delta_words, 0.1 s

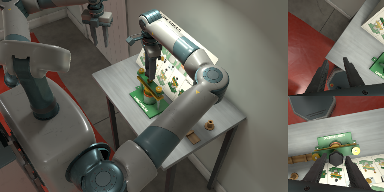R 19 881 900, 0 100 0, -26 0 97, 54. L -213 891 1106, 0 100 0, 97 0 -22, 43. Base. Camera 1078, -1 76 65, 100 1 0

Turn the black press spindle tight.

R right 0 ccw 6 L right 0 B500500500
